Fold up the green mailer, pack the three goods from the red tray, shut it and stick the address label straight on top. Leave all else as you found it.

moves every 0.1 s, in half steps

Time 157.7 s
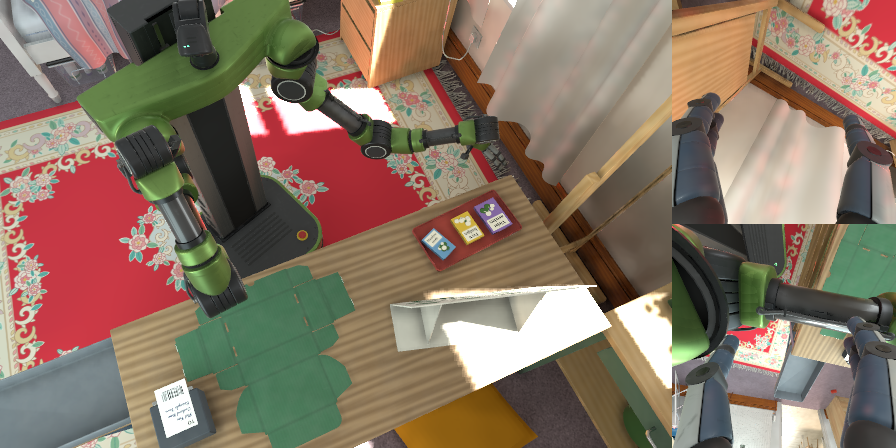C564 R403736382500600500569500428118t500438650i512574647m488574647e436757332 L632864488548588499440534572126t500575645i512426647m488426647e534837484

R496502501 L498500500
R495500503 L498498500
R495496505e501480502 L498494500e506488499
R497488505e501472502 L498486501e506480499
R497478505e501464502 L500478502e504472499
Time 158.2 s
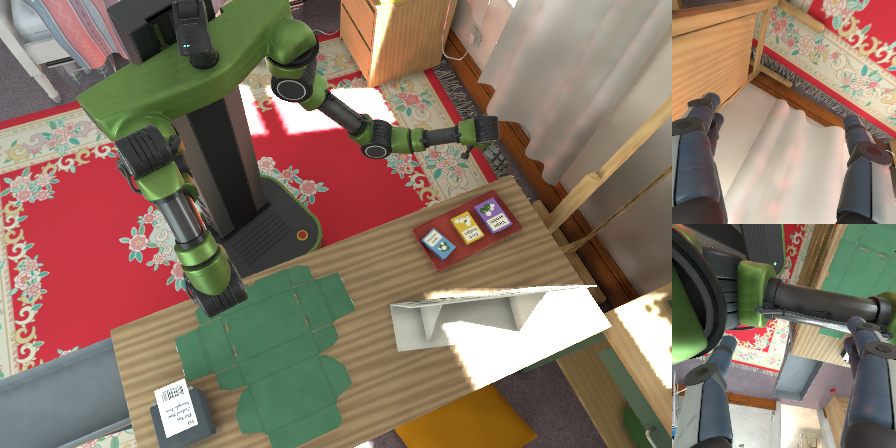C564 R404735382500600500569500428120t500437650i512574647m488574647e436756332 L632863488548588499440533573126t500575645i512426647m488426647e534836484

R495470505e501456502 L500470502e504464499
R495464505e500448502 L498462500e504456499
R495454505e500440502 L498454500e504448499
R497448503e500434502 L498446500e507442498
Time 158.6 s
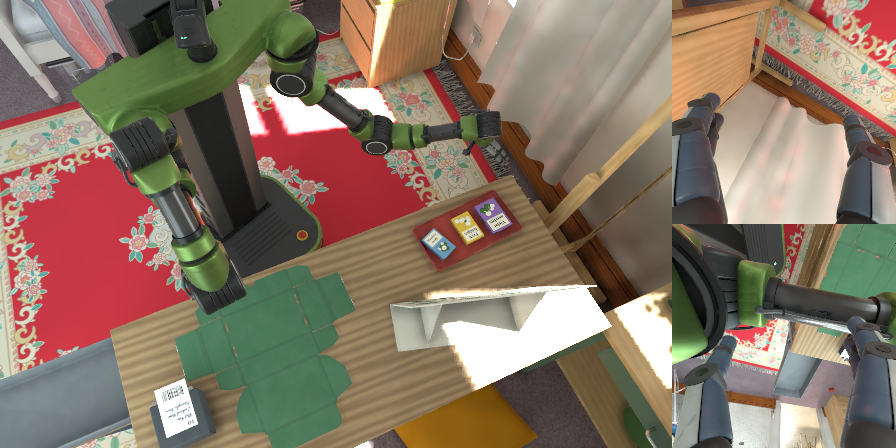C564 R403729382500600499570500428120t500437650i512574647m488574647e436750332 L632857488548588499440533573126t500575645i512426647m488426647e534830484

R497440505e500426502 L498440501e509440498
R497438505e499426504 L498438501e509440498
R497442505e500430502 L498442501e507442498
R497444505e500432502 L500444500e507442498
